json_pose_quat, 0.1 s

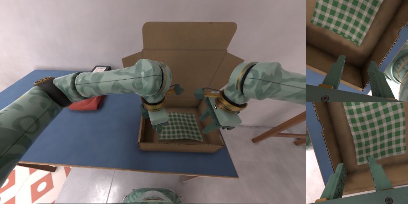R 368 -195 945, 1 15 -99, 100 -3 1, 40. L 373 -19 944, 0 -10 -100, -97 -24 2, 41. Base. Head 0 49. Camera 178 -3 1292, 66 0 -75, 0 -100 0
{"right": {"position": [0.368, -0.195, 0.945], "rotation": [0.050, -0.716, -0.694, -0.059], "gripper": 0.040}, "left": {"position": [0.373, -0.019, 0.944], "rotation": [0.038, 0.787, -0.615, 0.031], "gripper": 0.041}, "base": [0.000, 0.000, 0.000], "head": [0.000, 0.851]}

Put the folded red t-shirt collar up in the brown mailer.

{"right": {"position": [0.367, -0.193, 0.946], "rotation": [0.049, -0.716, -0.694, -0.058]}, "left": {"position": [0.372, -0.017, 0.944], "rotation": [0.039, 0.787, -0.615, 0.033]}, "base": [-0.001, 0.033, -0.004], "head": [0.001, 0.851]}
